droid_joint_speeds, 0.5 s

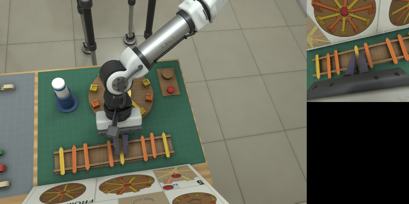R joints -25 104 110 103 114 56 -79, 817 -214 24, 52 -10 -85, -19 -98 0, 9. Torso joints 569. Camera 980 -266 694, -36 25 -90, 35 93 12

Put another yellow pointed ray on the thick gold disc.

[-0.27, 0.12, -0.12, 0.26, -0.14, -0.17, 0.41, 0.94, 0.000]
